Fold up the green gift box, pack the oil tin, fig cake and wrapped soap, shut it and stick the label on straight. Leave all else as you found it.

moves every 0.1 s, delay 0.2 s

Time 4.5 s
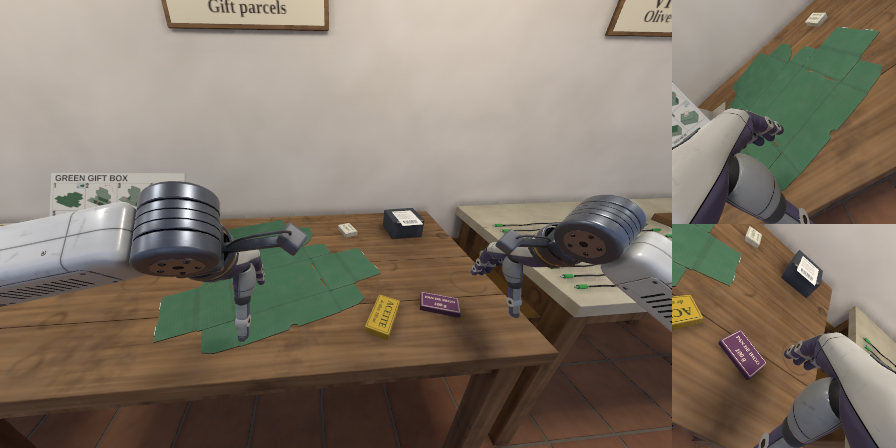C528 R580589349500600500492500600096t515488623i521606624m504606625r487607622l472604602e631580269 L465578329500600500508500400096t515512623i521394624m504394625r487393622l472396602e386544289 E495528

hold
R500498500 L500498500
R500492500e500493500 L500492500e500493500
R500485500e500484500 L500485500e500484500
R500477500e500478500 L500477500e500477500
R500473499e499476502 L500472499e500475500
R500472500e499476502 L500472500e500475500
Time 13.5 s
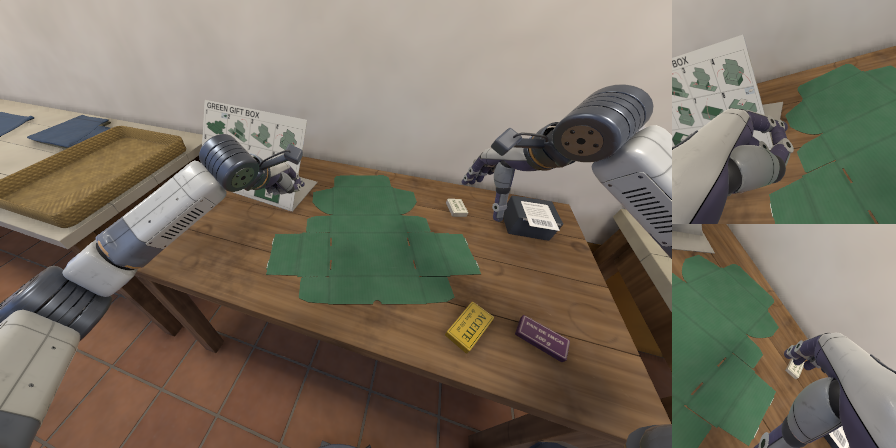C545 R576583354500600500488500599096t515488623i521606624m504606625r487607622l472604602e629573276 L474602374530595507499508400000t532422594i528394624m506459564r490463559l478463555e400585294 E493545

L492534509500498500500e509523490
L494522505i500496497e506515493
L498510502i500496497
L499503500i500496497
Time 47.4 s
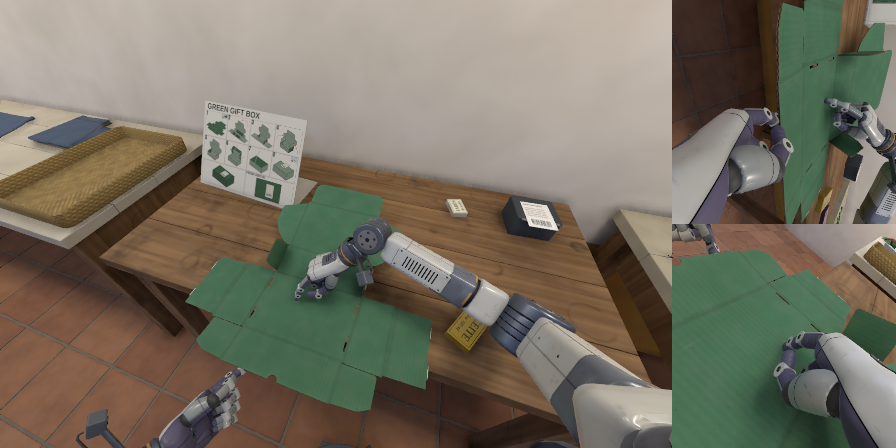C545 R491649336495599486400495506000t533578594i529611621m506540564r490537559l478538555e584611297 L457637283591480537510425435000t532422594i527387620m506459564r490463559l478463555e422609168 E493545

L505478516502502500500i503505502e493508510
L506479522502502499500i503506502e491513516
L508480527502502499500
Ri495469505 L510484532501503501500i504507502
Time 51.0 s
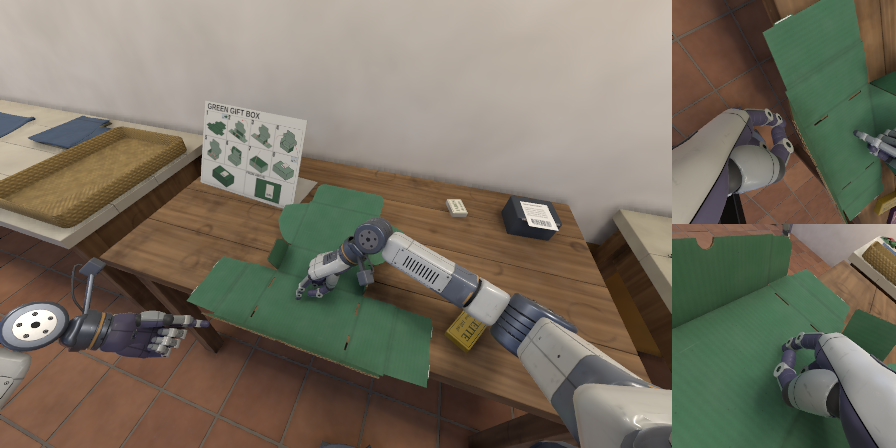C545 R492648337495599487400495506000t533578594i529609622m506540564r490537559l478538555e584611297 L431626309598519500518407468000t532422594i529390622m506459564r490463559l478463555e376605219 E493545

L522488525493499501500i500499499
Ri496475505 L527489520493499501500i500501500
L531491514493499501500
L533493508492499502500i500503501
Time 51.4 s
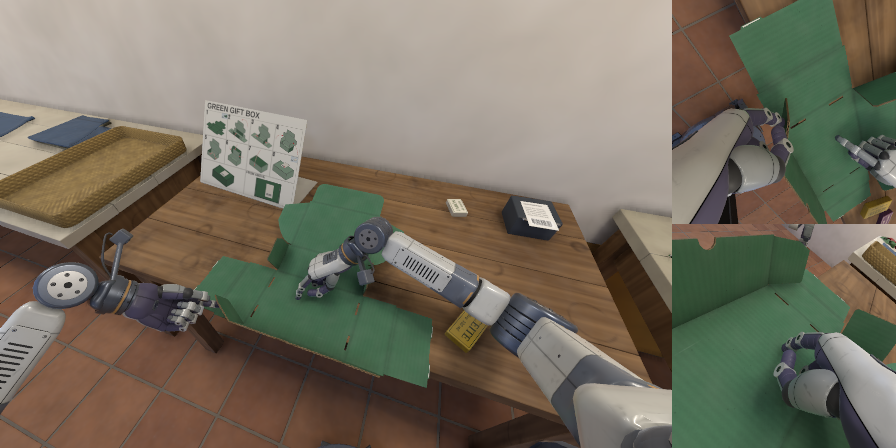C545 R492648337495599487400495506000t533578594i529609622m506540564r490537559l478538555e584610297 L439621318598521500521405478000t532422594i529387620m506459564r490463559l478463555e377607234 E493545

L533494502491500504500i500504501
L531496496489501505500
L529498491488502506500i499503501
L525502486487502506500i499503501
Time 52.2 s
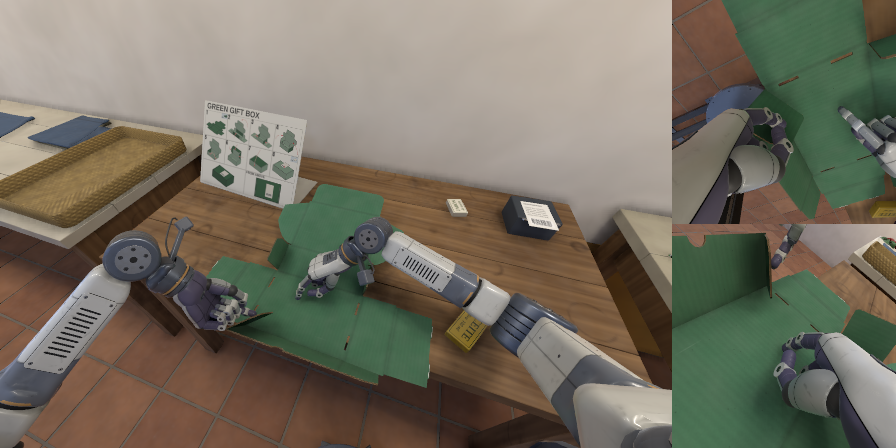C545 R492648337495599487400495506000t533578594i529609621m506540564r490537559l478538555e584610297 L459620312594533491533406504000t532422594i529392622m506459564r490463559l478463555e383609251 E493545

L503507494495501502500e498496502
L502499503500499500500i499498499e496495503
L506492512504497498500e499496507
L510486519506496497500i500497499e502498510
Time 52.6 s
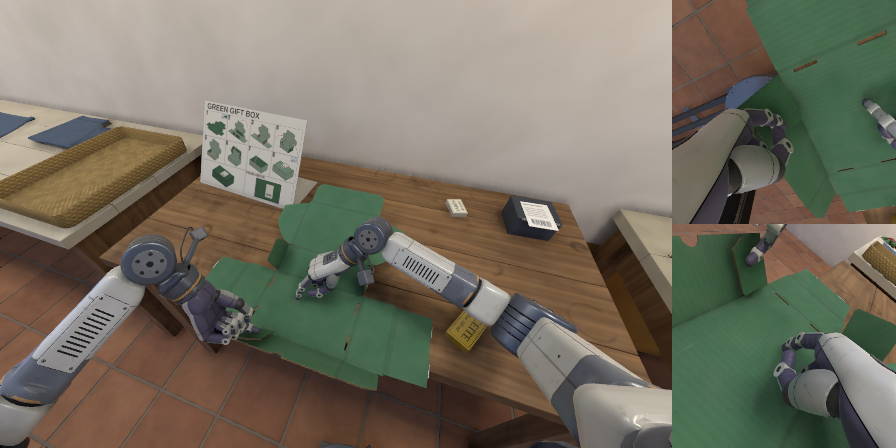C545 R492648337495599487400495506000t533578594i529610621m506540564r490537559l478538555e584610297 L462623308592536486538408512000t532422594i528393622m506459564r490463559l478463555e383608253 E493545

L512483523508495496500
L506479520509495495500
L494474513511495494500
L477470505513495492500
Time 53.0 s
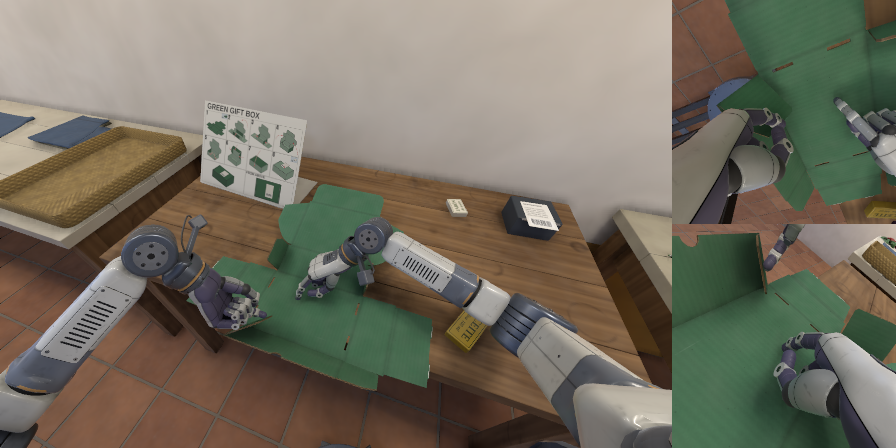C545 R492649337495599487400495506000t533578594i529610621m506540564r490537559l478538555e584610297 L466617314594533494533406506000t532422594i528390621m506459564r490463559l478463555e384608256 E493545

L464468499515495491500e476489460
L455475494517494490500e480493445
L450489491517493491500e485496432
L451508489516493492500e494500426
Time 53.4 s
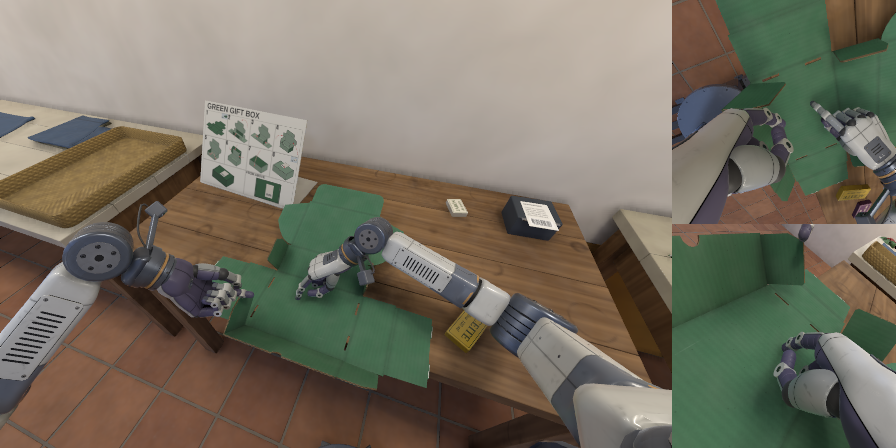C545 R492648337494599487400495506000t533578594i529610621m506540564r490537559l478538555e584610297 L456604316597523506523403490000t532422594i528390621m506459564r490463559l478463555e378605249 E493545

L454525489514493494500e507506429
L459540490512492496500e520514437
L463550492509491498500
L468554495508492498500
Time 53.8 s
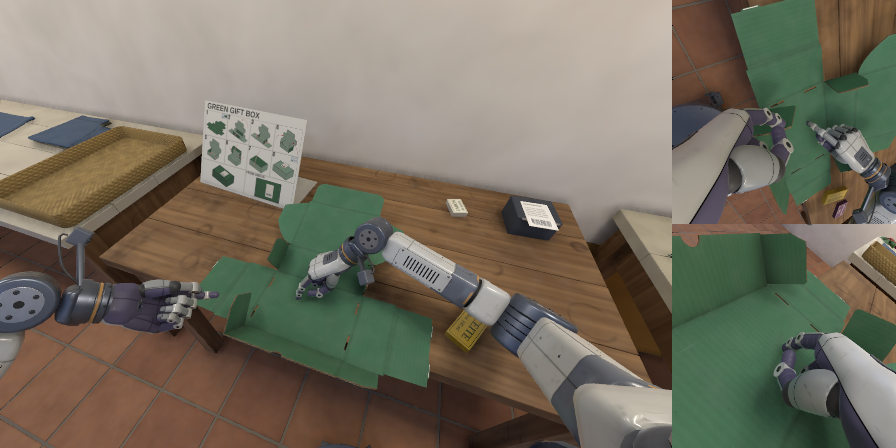C545 R492648337494599487400495506000t533578594i529610621m506540564r490537559l478538555e584611297 L436610312597509521515406469000t532422594i528390621m506459564r490463559l478463555e378606216 E493545

L472556500508493498500
L474556507508493498500
L476555515509492497500
L479547523510492496500
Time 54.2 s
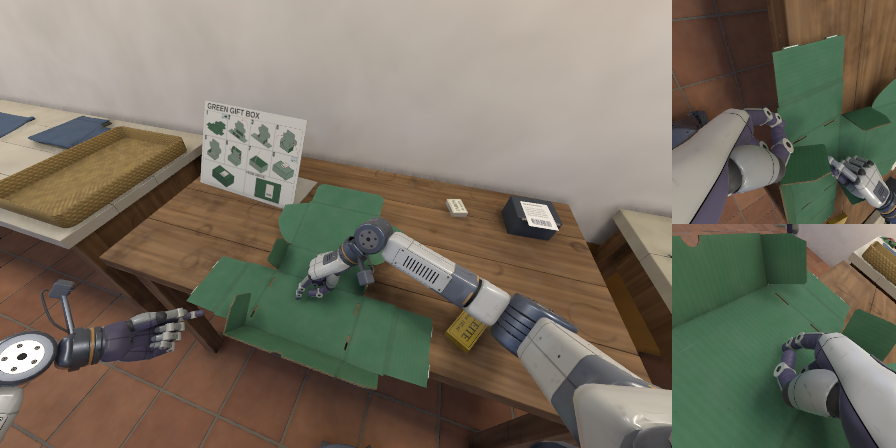C545 R492648337494599487400495506000t533578594i529610621m506540564r490537559l478538555e584611297 L425628311595504530516409461000t532422594i528390621m506459564r490463559l478463555e386612205 E493545

L484533530511494495500
L490517527509496496500
L495507517
Ri496476505
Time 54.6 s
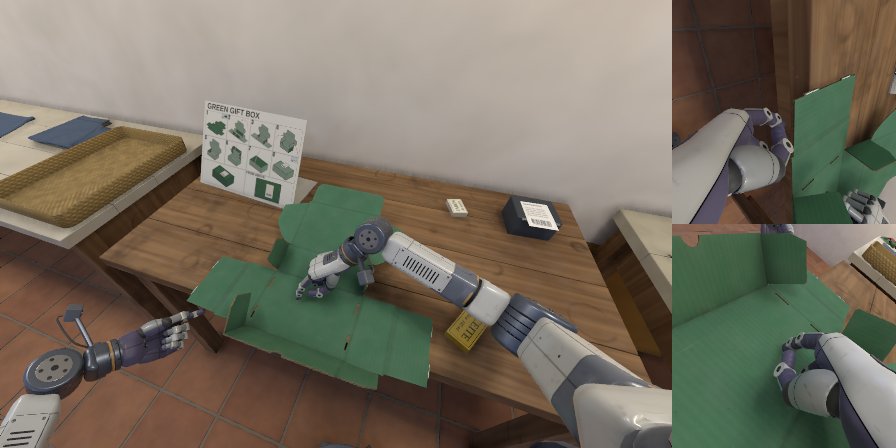C545 R492648337495599487400495506000t533578594i529610621m506540564r490537559l478538555e584610297 L417644320592493538514415450000t532422594i528390621m506459564r490463559l478463555e396621207 E493545

L500500501500499500500
hold
hold
L498489499505501497500
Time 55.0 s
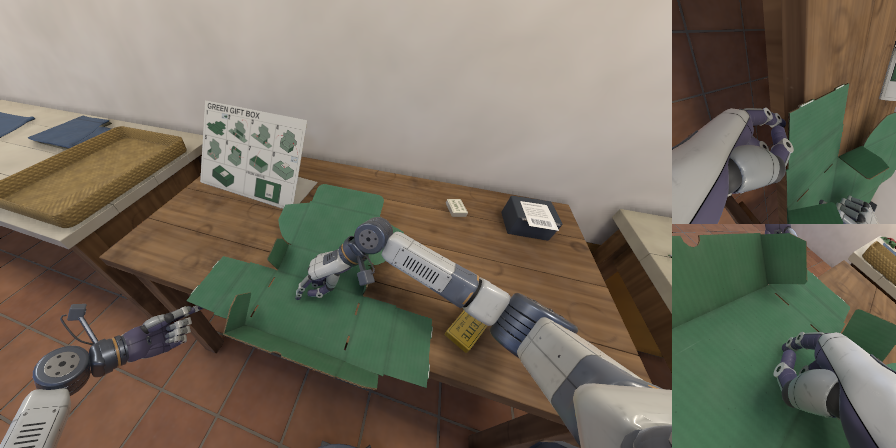C545 R492648337495599487400495506000t533578594i528610621m506540564r490537559l478538555e584610297 L416645322591491540514416448000t532422594i528390621m506459564r490463559l478463555e398623210 E493545

L496477497510502495500
L498469496513502493500
L502468497514502493500
Ri497477505 L507468497514503493500i501501500
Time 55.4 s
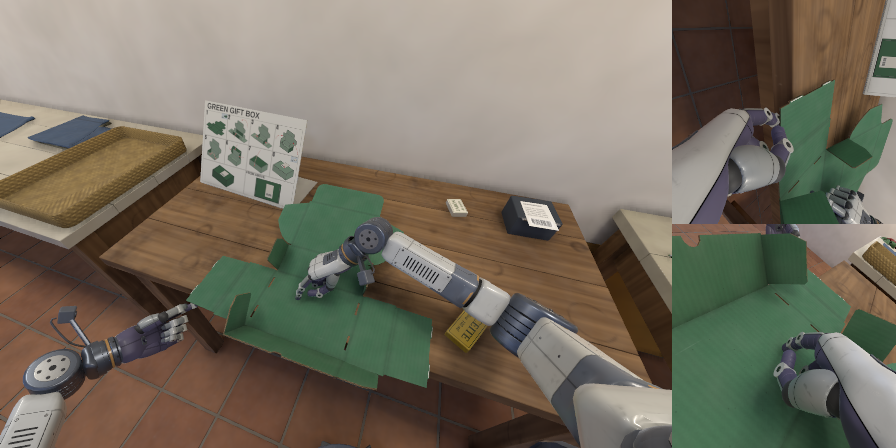C545 R492648337494599487400495506000t533578594i528610621m506540564r490537559l478538555e584610297 L415638321591484537510420441000t532422594i528390621m506459564r490463559l478463555e399624209 E493545

L511469497514503494500
L516470497511504497500i501502501
L521471497507505501500
L525471498505506505500i501502501
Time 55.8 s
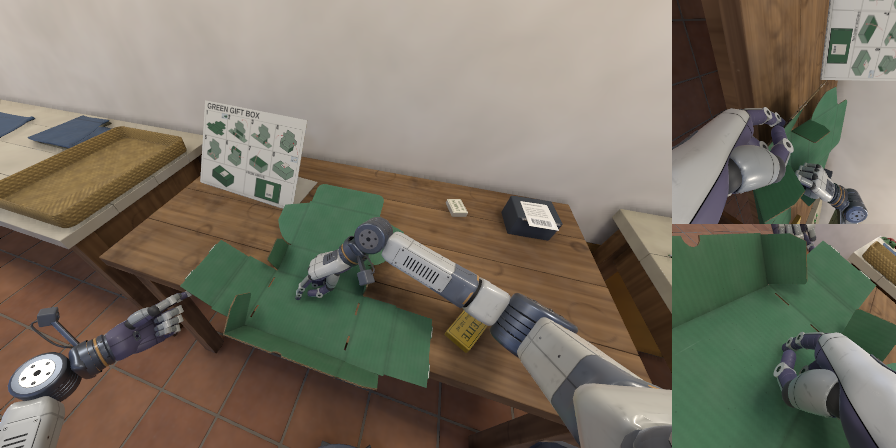C545 R492648337495599487400495506000t533578594i529610621m506540564r490537559l478538555e584610297 L419625319591470530501432427000t532422594i528389621m506459564r490463559l478463555e404626208 E493545

L528473498504507507500
L532477497503507508500
L533481496502507507500
L535486495503507507500
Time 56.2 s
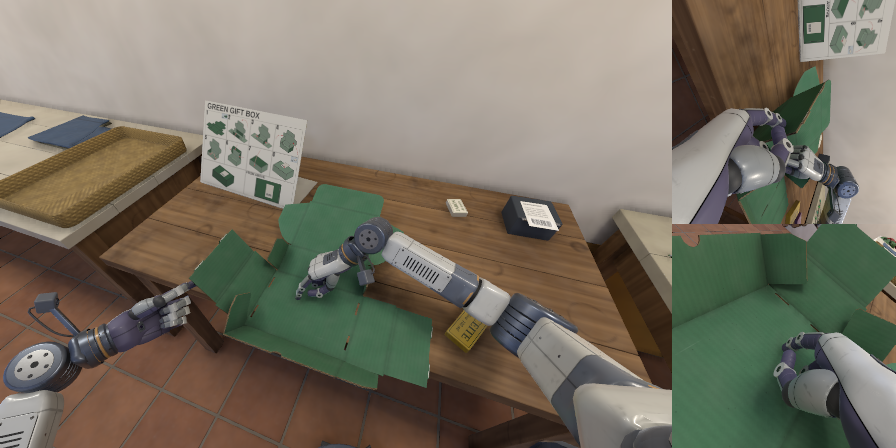C545 R492648337495599487400495506000t533578594i529610621m506540564r490537559l478538555e584610297 L429614317595474520499437422000t532422594i529390621m506459564r490463559l478463555e403625208 E493545

L537490495503507508500
L539495493503507508500
L537499493503507507500e503502502
L534503493502506506500e505503502
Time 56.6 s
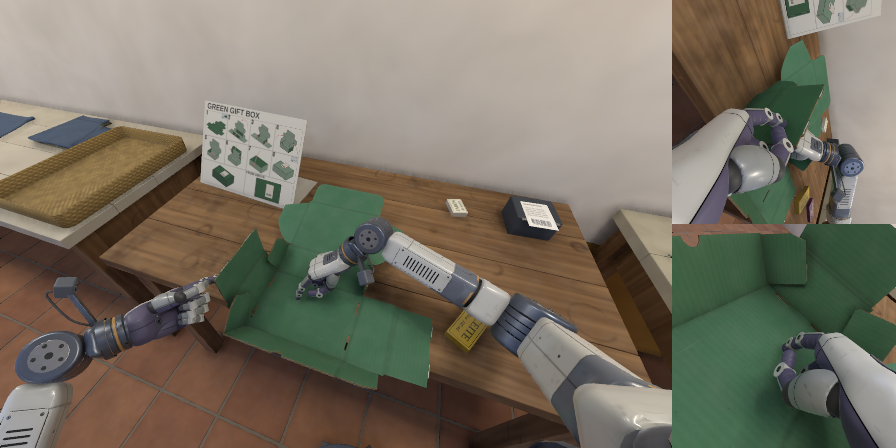C545 R492648337495599487400495506000t533578594i529610621m506540564r490537559l478538555e584610297 L443609313598484510499440420000t532422594i529391622m506459564r490463559l478463555e401624208 E493545

L529504494502505506500i499500500e504503502
Ri497477505 L517503497501503504500
L505501500
L491498506499499504500
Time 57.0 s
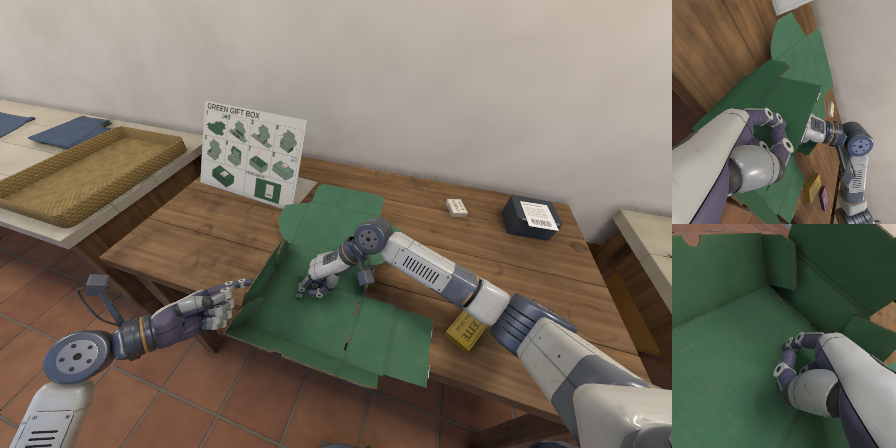C545 R492648337495599487400495506000t533578594i529610621m506540564r490537559l478538555e584610297 L456610310600492503498443418000t532422594i529390621m506459564r490463559l478463555e402625209 E493545

L480495511499498507500
L468492515499497511500
L461493517498496513500
L458496518498495515500
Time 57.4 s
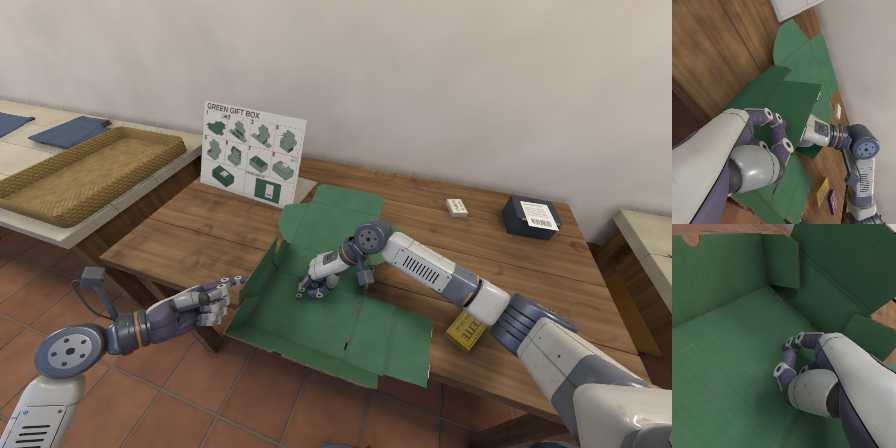C545 R492648337495599487400495506000t533578594i529610621m506540564r490537559l478538555e584611297 L451608312600499504503443418000t532422594i529391622m506459564r490463559l478463555e399624211 E493545

L459500518498495514500
L460503518499496514500
L464504517499496513500
L474497514500497511500
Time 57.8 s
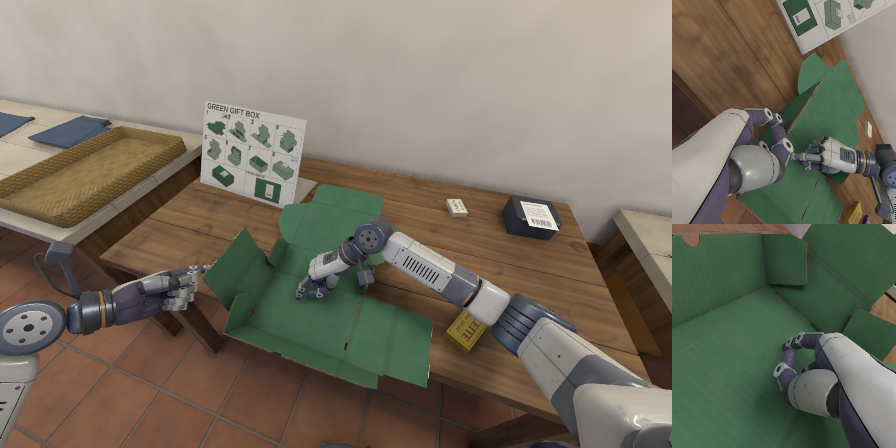C545 R492648337495599487400495506000t533578594i529610621m506540564r490537559l478538555e584610297 L433608319597521511521443420000t532422594i528391622m506459564r490463559l478463555e386615217 E493545

R505516497 L487488512500497509500
R502510496 L508477511501500510500
R500503495 L527474510500502512500e485486532
R498496494500500493500 L544484506497504512500e490490539
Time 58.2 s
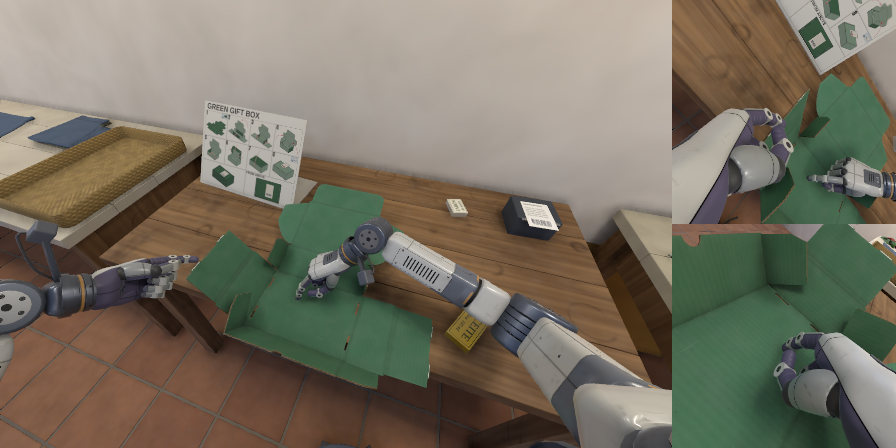C545 R492648337495599487400496506000t533578594i529610621m506540564r490537559l478538555e584610297 L427605323593533514531447421000t532422594i528391622m506459564r490463559l478463555e381611220 E493545

R499491494501500496500i499480504 L552500501495504512500e498496540
R504486490503500502500 L555513497493505511500e506503540
R509481486504500510500i500497500 L554520495492505510500
R514479478504500516500i502516497 L551525495492505509500
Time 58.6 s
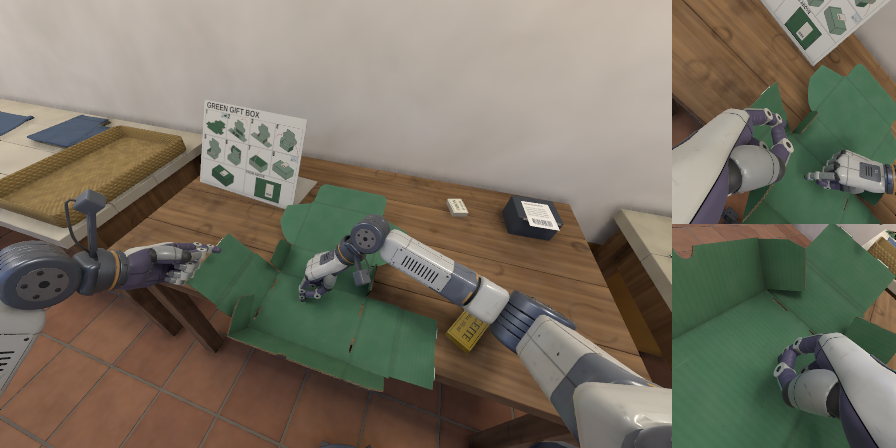C545 R491645334498599487400499506000t533578594i526590626m506540564r490537559l478538555e584610297 L443601324587549508535449422000t532422594i528391622m506459564r490463559l478463555e377607233 E493545

R517480472503500518500i503520496 L550528494492505509500
R520481465503499519500i502516496 L547531495491505509500
R521482460504499519500i501508497 L545534495490505509500
R522485456504499518500 L542537497490505509500
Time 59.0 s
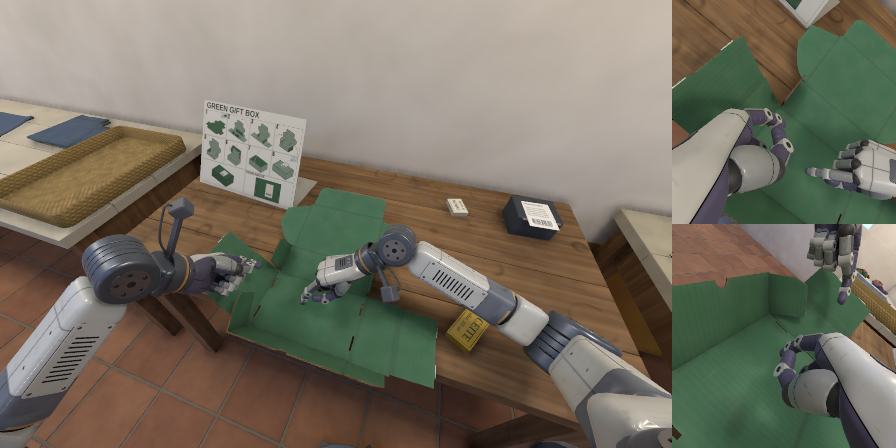C545 R496636323474596493404474505000t533577594i528606623m506540564r490537559l478538555e599611284 L465613321579560494537444426000t532422594i528391622m506459564r490463559l478463555e387613252 E493545

R522487452504499516500 L539539497490504509500
R523490450504500514500 L530539499491503508500
R524493449504500512500 L521537500492502506500
R525498449504501511500 L510532500
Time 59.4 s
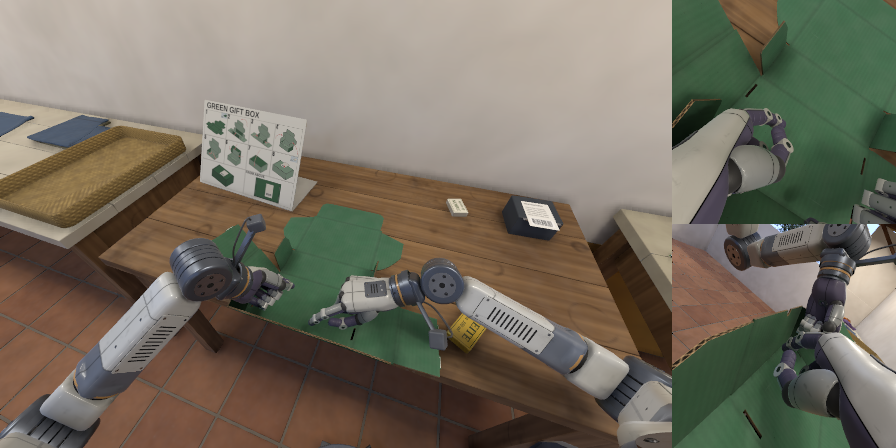C545 R504630305453588499412453502000t533577594i529610621m506540564r490537559l478538555e616607264 L480629320571568481540439431000t532422594i528391622m506459564r490463559l478463555e399618262 E493545

R525503451505502509500 L504526499
R524508457505504507500 L500521499500500501500i500499500
R523512463506505505500e520464459 L500517500
R522519471506506503500 L501516499
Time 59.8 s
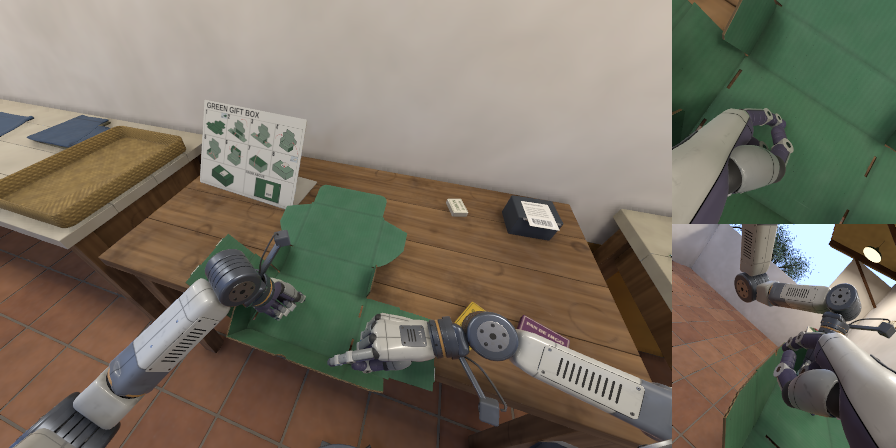C545 R512630289443582505418443501000t533577594i529610621m506540564r490537559l478538555e627597248 L483638320569569478541438433000t532422594i529392622m506459564r490463559l478463555e402620261 E493545

R522525477507508502500 L502514499i498495498
R522533487508511502500 Li498491497
R523541495509514501500
R519543504508515500500e464522438 Li497491498
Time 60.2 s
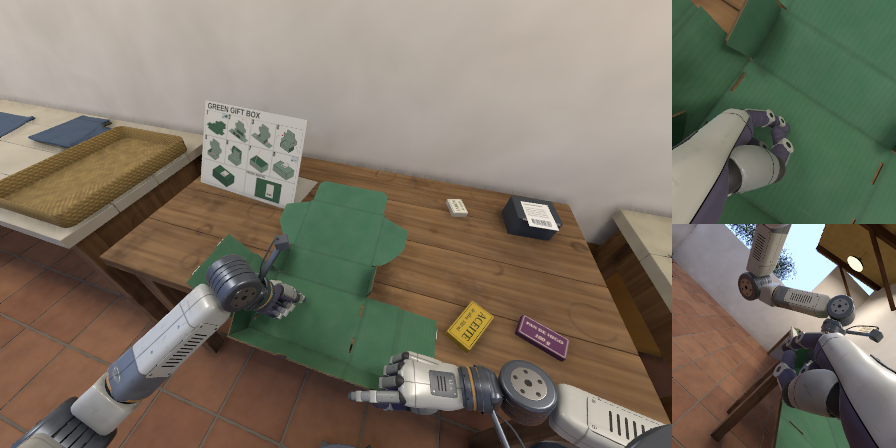C545 R522638278441578521421438505000t533577594i529610621m506540564r490537559l478538555e629588222 L482640321568571482543441431000t532422594i531399624m506459564r490463559l478463555e402620260 E493545

R514538509507513500500e465522457 Li497490497
R507525510504508500500 Li496489497
Li495488496
Li495485495
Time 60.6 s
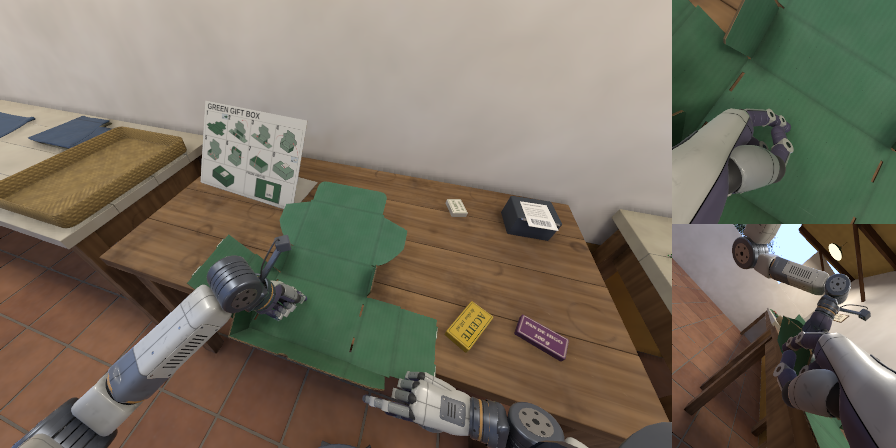C545 R528652280445574538423437512000t533577594i529610621m506540564r490537559l478538555e618595205 L483640321568571482542441431000t532422594i532399624m506459564r490463559l478463555e402621260 E493545

R500500501500500499500 Li494485495
Li494483494
L501511498494501499500i493482494
Li493481493
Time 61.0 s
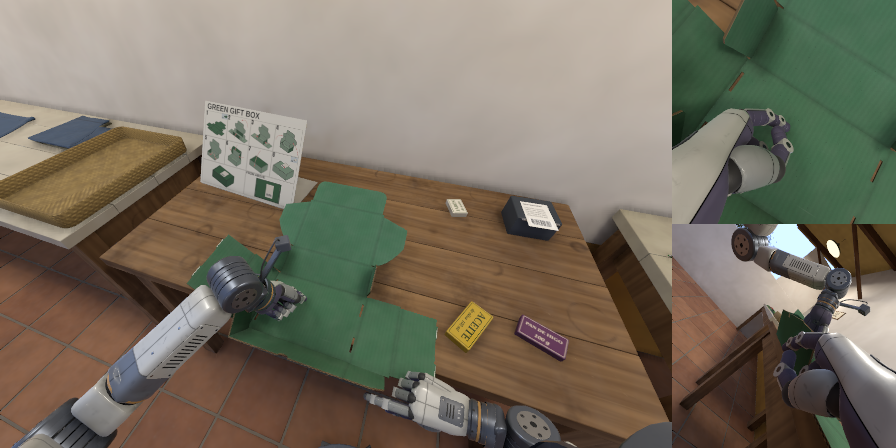C545 R528653281446574539423438512000t533577594i529610621m506540564r490537559l478538555e616597203 L483640321568571482542442431000t532422594i532398623m506459564r490463559l478463555e402621260 E493545

Li492481493
Li491483493
Li491483493
R500500503 Li490483492
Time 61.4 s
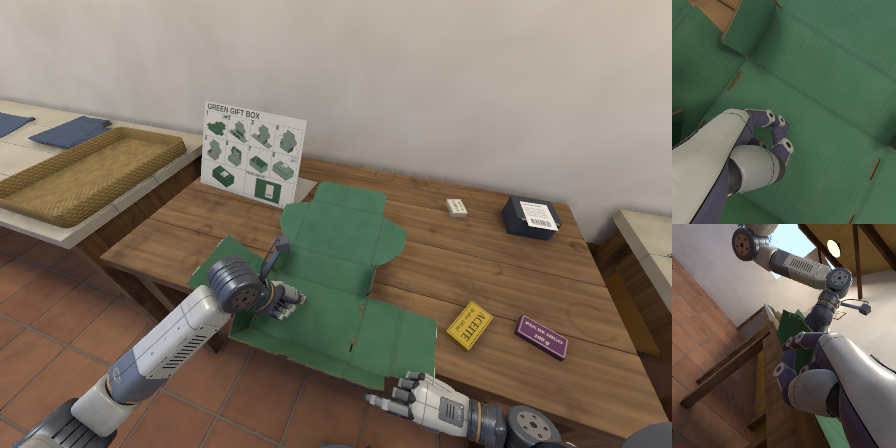C545 R528653281446575539423438512000t533577594i529610621m506540564r490537559l478538555e616597203 L483639321569570482541442430000t532422594i530395624m506459564r490463559l478463555e402621260 E493545

Li490482491
Li490481491
Li490479490
R499500502 Li490479490
Li490478489
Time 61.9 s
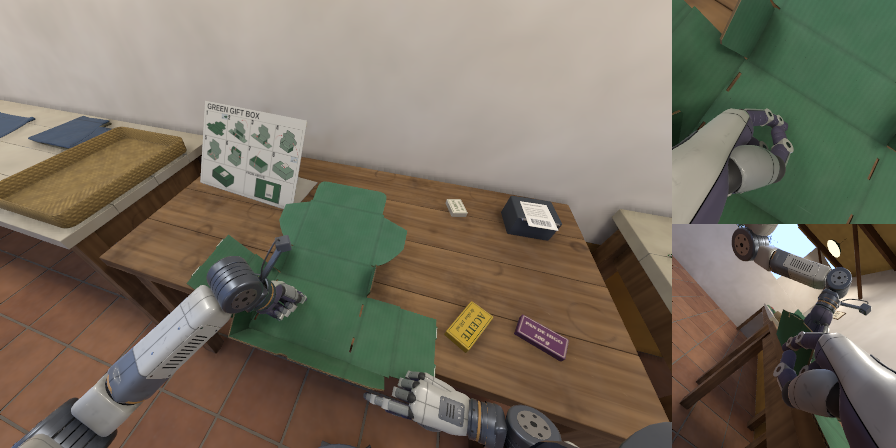C545 R528653281446574539423438512000t533577594i529610621m506540564r490537559l478538555e616597203 L483639321569570481541442430000t532422594i529394622m506459564r490463559l478463555e401621260 E493545

R502499504498500500500
R510494509493500501500 Li490477488
R515488515488500502500
R512484522486500502500
R504483526486499502500 Li489477488
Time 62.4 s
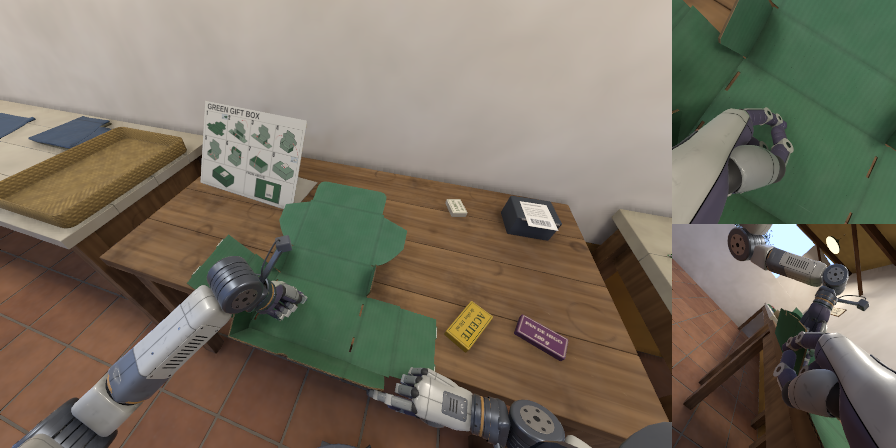C545 R531652283445576535423438516000t533577594i529610621m506540564r490537559l478538555e618596205 L483639321569570481540442429000t532422594i529393622m506459564r490463559l478463555e402621261 E493545

R496484528486499502500
R490486528486500502500e519491554
R484489526486500501500e514493555
R479491522486500501500e509495555
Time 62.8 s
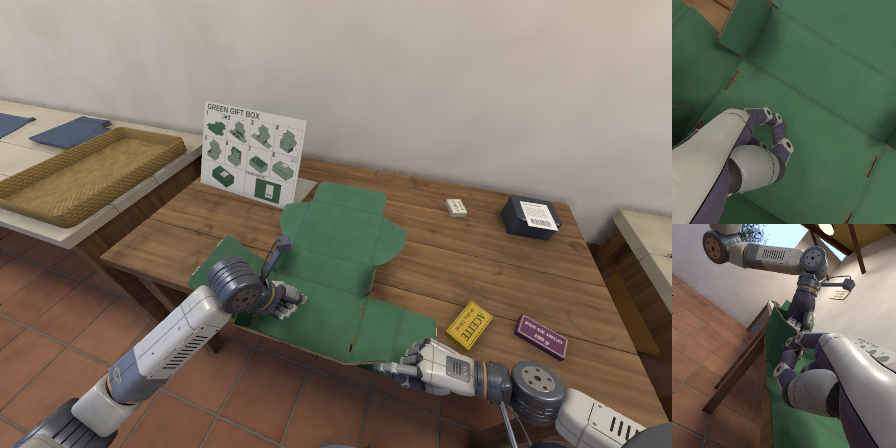C545 R532645291443580520425439526000t533577594i529609621m506540564r490537559l478538555e627591220 L483639320569570481540442429000t532422594i528392621m506459564r490463559l478463555e401621261 E493545

R476493517486499500500e505496552 L496514501
R477495511486499498500i499503499e503493549
R479495507487499496500e501489547
R482496504488499495500i500503499e499489541 Li490478489
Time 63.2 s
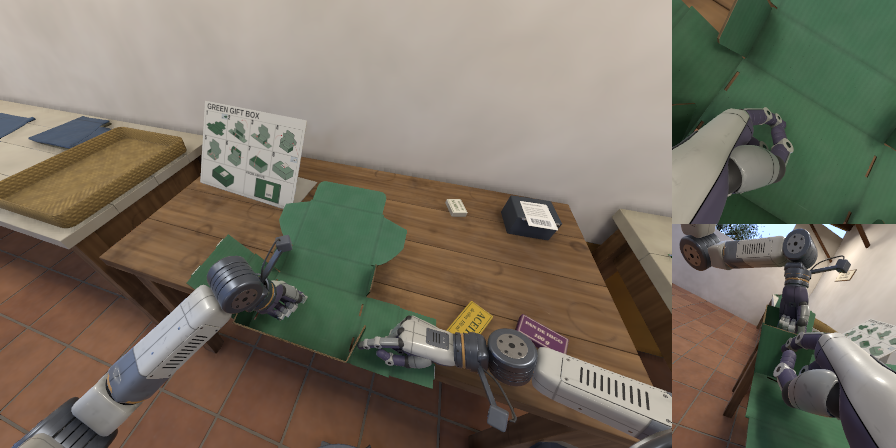C545 R523641298442582502425446538000t533577594i529608622m506540564r490537559l478538555e632588247 L484639321569570481540442429000t532422594i528392621m506459564r490463559l478463555e401621261 E493545

R483497502488499495500
R484499500489499495500i500504499 Li491479489
R484500499489499495500
R483501497487499495500 Li491479489
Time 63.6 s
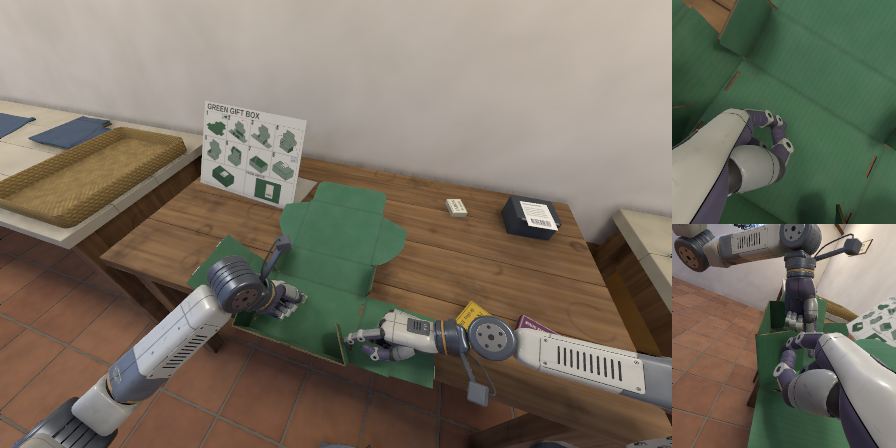C544 R517640297447584490421456543000t533577594i528609621m506540564r490537559l478538555e631585258 L483639321569570481540442429000t532422594i528392623m506459564r490463559l478463555e401621261 E493545

R481503494485499494500i501501500 Li491477487
R480506492483499493500 Li491476487
R481509490482499492500
R485509491484499493500i501499500 Li492476487
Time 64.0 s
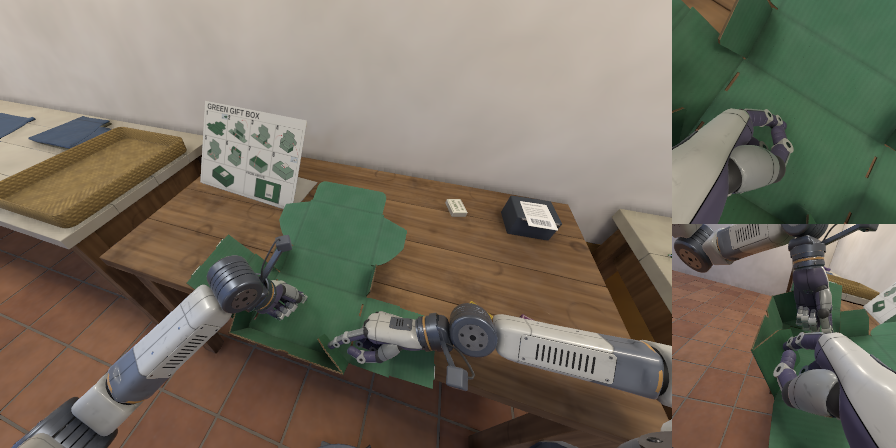C545 R511640294454585474418470548000t533577594i528612621m506540564r490537559l478538555e628588266 L483639321569570481540442429000t532422594i528393622m506459564r490463559l478463555e401621261 E493545

R491505496491499496500
R497499502495501496500i500499500 Li492475486
R500488510494505492500
R500478515491508488500
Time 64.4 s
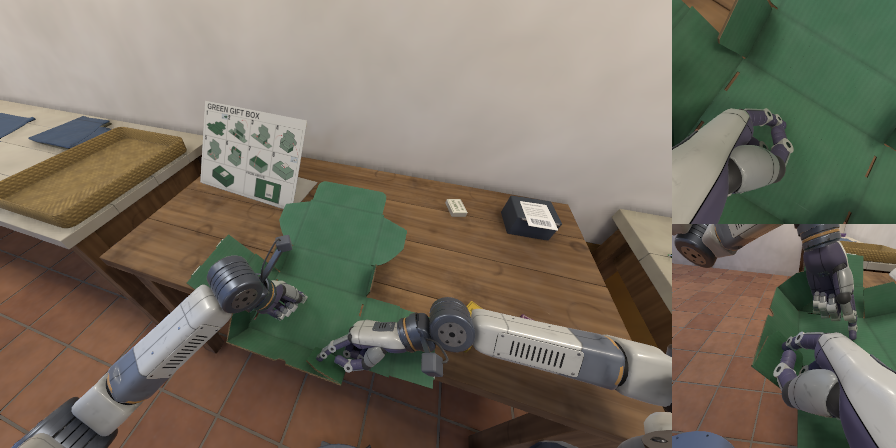C545 R506643290460582459416484551000t533577594i530611621m506540564r490537559l478538555e622596270 L484639321569570481540442429000t532422594i528392622m506459564r490463559l478463555e401621261 E493545

R499473518490510486500i500499500
R499474518490511487500i500499500 Li492475486
R500478517491512491500
R501483516493514497500
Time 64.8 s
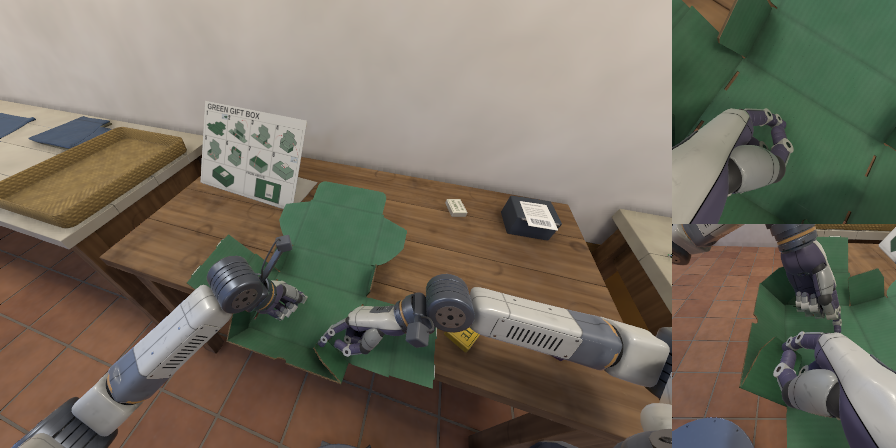C544 R507634295468583454421503561000t533577594i529610621m506540564r490537559l478538555e620595275 L484639320569570481540442429000t532422594i528391622m506459564r490463559l478463555e401621261 E493545

R503491515496515505500
R506496515500516510500 Li492474484
R507499515501517512500
R506500516502517512500 Li493474483
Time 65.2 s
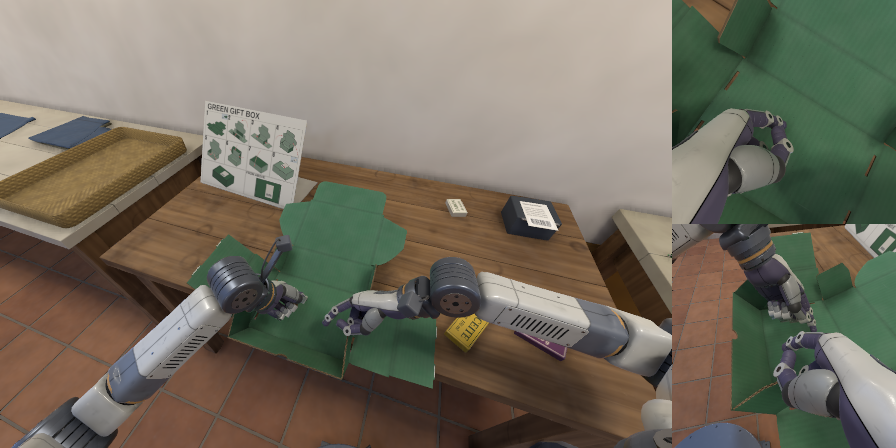C544 R508627301457579456436508576000t533577594i529610621m506540564r490537559l478538555e622592275 L484639320569570481540442429000t532422594i528391623m506459564r490463559l478463555e401621261 E493545

R506500517501517511500 Li493477486
R507501518500517511500
R508501519499517511500 Li493474483
R510501520499518511500 Li493475483
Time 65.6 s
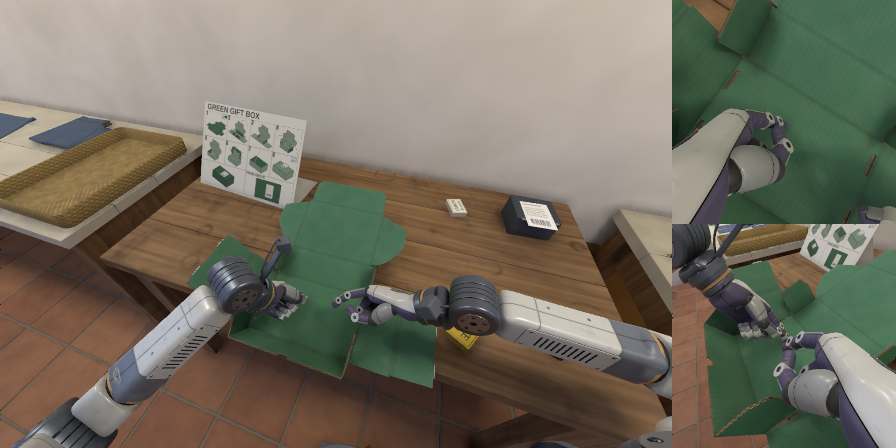C544 R510627306439573468452498588000t533577594i529610621m506540564r490537559l478538555e626590268 L484639320569570481540442429000t532422594i529391623m506459564r490463559l478463555e401621261 E493545

R512501520498518511500 Li493476484
R513501520497518511500 Li493477485
R513500519496517511500 Li492478485
R514499519495517512500 Li492479486
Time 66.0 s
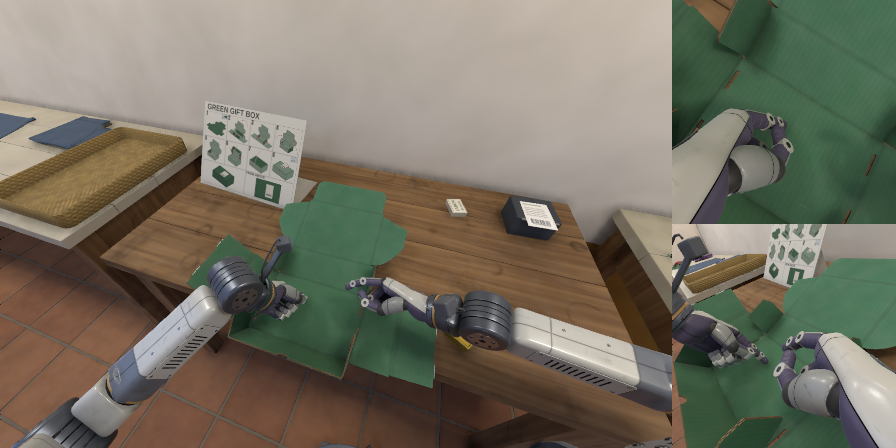C544 R514626314421560486478494597000t533577594i529610621m506540564r490537559l478538555e629592256 L484639320569570481540442429000t532422594i529391623m506459564r490463559l478463555e401621261 E493545

R514498518495516512500 Li492480487
R514497518495516512500 Li492481487
R514496517496516512500 Li492482487
R513496517496516513500 Li492483488
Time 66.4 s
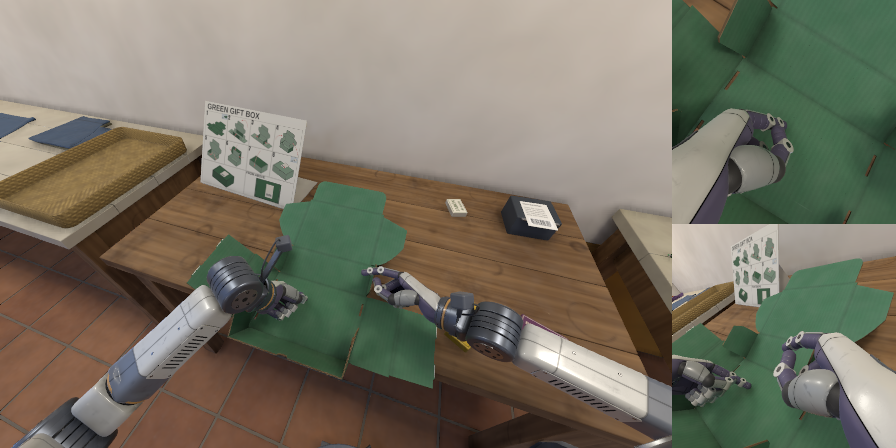C544 R520624320411545502501498600000t533577594i529610621m506540564r490537559l478538555e626598243 L483639321569570481540442429000t532422594i528393623m506459564r490463559l478463555e401621261 E493545

R513495516496516513500 Li492482490
R513494516496516513500 Li492482492
R513493516497516513500
R511495514497514511500 Li492483493
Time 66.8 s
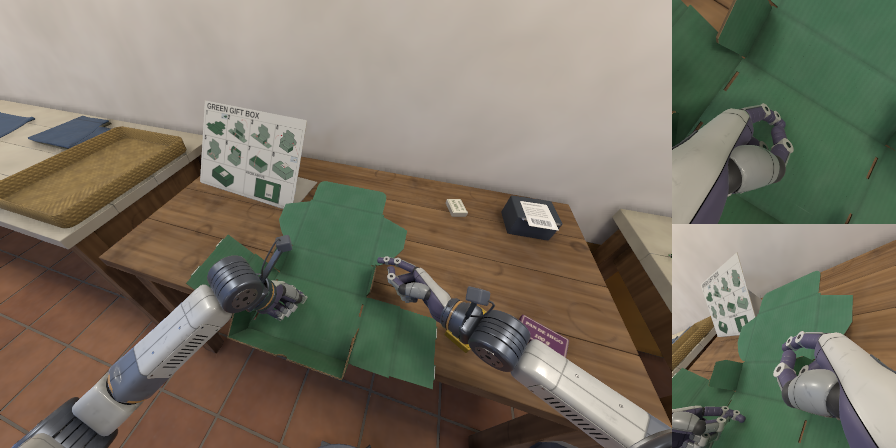C545 R525621326407532517520504598000t533577594i529610621m506540564r490537559l478538555e620606233 L483640321569570481540441430000t532422594i529393618m506459564r490463559l478463555e401621260 E493545

R505498509498508506500 Li492483494
R501500505 Li492482494
hold
Li492478491
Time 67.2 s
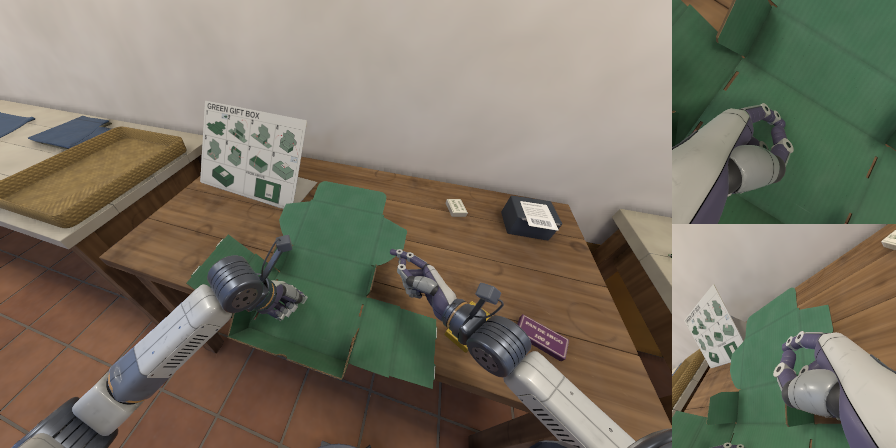C545 R529618330407521531534511594000t533577594i529610621m506540564r490537559l478538555e610614224 L484640321569570481540441430000t532422594i529392619m506459564r490463559l478463555e402621260 E493545

R499501502 Li492480491
Li491480492
hold
R498501502 Li491481492
hold
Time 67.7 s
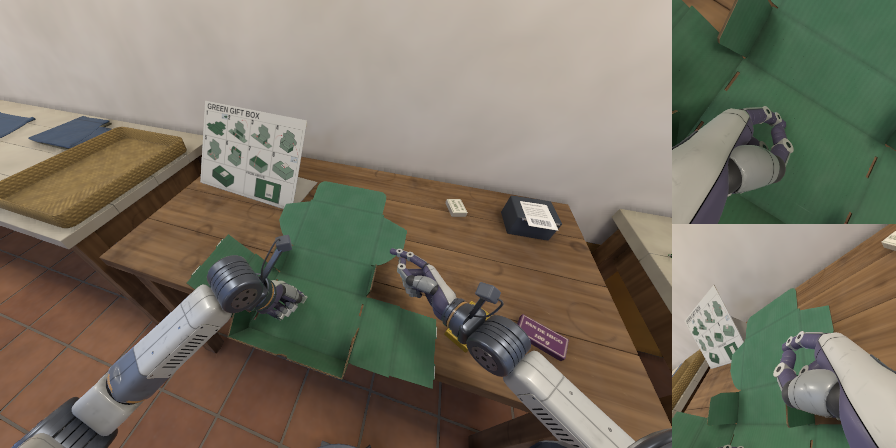C545 R529618330407521531534511594000t533577594i529610621m506540564r490537559l478538555e610615224 L483639321569570481540442429000t532422594i529392621m506459564r490463559l478463555e402621261 E493545

hold
Li491480490
Li491479489
hold
Rt499496506i498500501 Li491478489
Rt497477522i494499502m500500503r500500501
Rt492448531i490497502m501501505l500500501 Li491478488
R499502503t487425524i489495502m501502509r500502505l501501503 Li491478488
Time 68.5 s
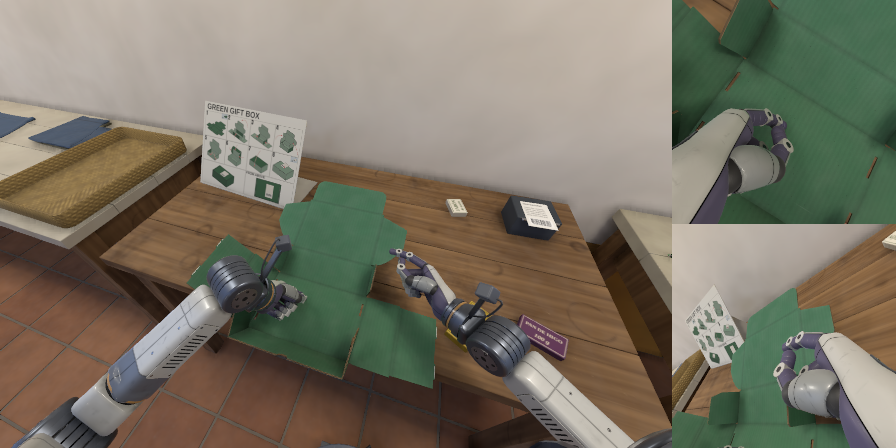C545 R529618330407521531534510594000t533575598i528610622m506540564r490537559l478538555e610615224 L483639321569570481540442429000t532422594i529393622m506459564r490463559l478463555e401621261 E493545

Rt486437509i492496501r500501504l501501504
Rt489458497m500502505r500502504l501501504 Li491477488
Rt494481496r500502503 Li491477487
hold
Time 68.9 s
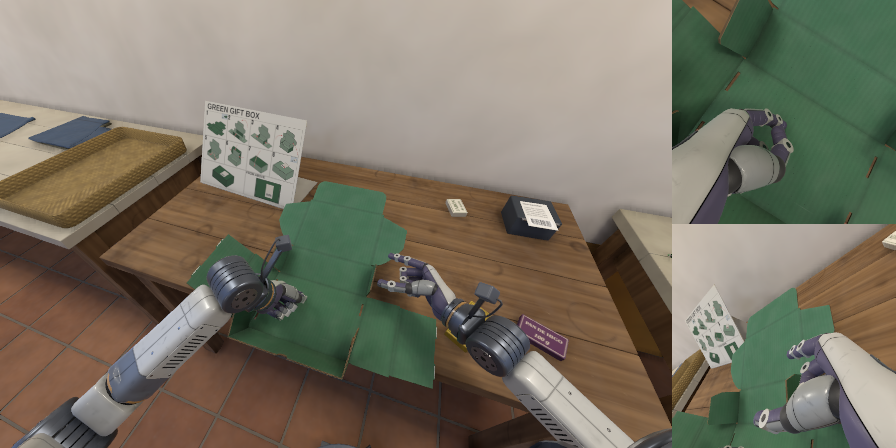C545 R528618330407521531534510594052t521507627i517606624m506542572r490539563l479538557e610615224 L483639321569570481540442429000t532422594i529392622m506459564r490463559l478463555e401621261 E493545

R499502502500500500500 Li491477486
R492502492504500499500
R483502479508498497500 Li491477485
R476502469512497496500 Li492476485
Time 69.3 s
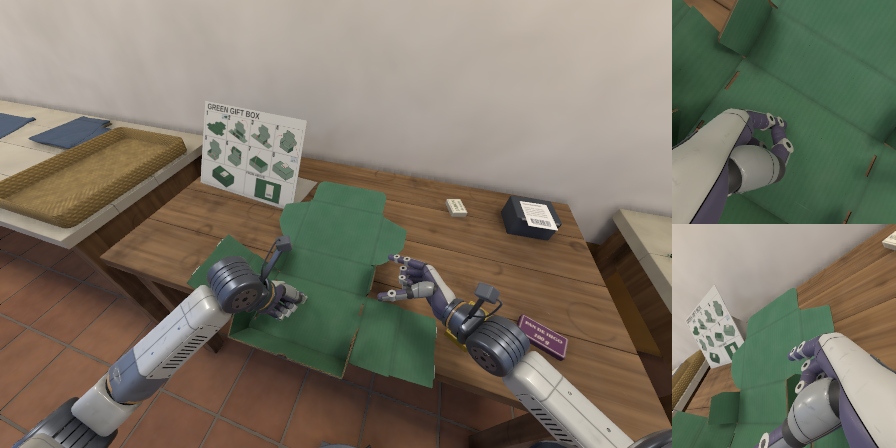C544 R528618330407521531534510594071t515488623i515606624m506543574r491541566l479539560e609615223 L484639320569570481540442429000t532422594i529391623m506459564r490463559l478463555e401621261 E493545

R474502465513496495500 Li492476484
R473503464514497495500 Li491477485
R473503465514496496500 Li491478485
R475503468513496496500 Li491479486
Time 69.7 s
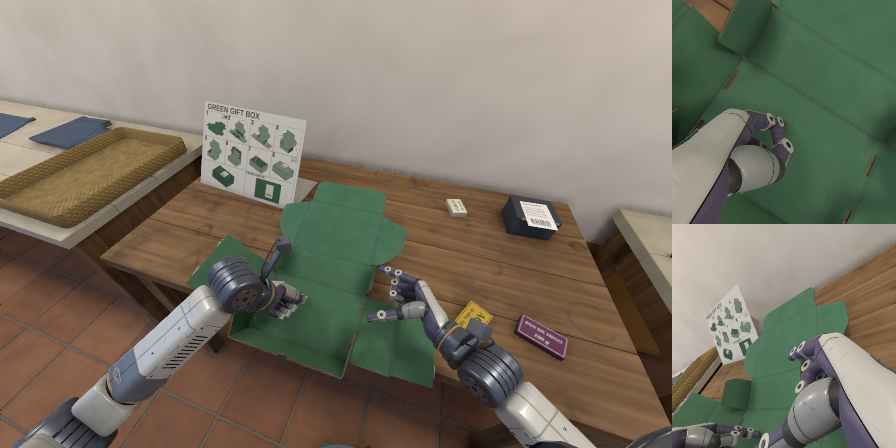C544 R521619319407521531531495595071t515488623i515606624m506543574r491541566l479539560e603616213 L484639320569570481540442429000t532422594i529391623m506459564r490463559l478463555e401621261 E493545

R478503472511497496500 Li491480487
R485507483507498497500 Li491481488
R492513494504498499500 Li491483488
R500515508 Li491484489
